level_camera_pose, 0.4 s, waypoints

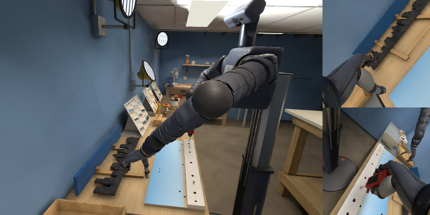R 223 421 1055, 1 100 2, -9 2 -100, 36, tips 12 21 124, 22 70 126, 4 72 125, -12 74 122, -28 67 109. L -91 490 656, 0 100 0, 91 0 -42, 84, tips 15 3 124, 21 -96 125, 4 -96 125, -13 -97 122, -28 -97 106. Base. Camera 614, 1 27 96, 100 -4 0
R556605514501600502491502400036t500500500i500500500m500500500r500500500l500500500 L477623414500600500591500458084t500500500i500500500m500500500r500500500l500500500 B500500500

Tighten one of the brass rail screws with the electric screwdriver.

R556606514502600502490502401020t509542484i499478493m500490497r500493499 L477623414500600500591500459084t500501500l500501500
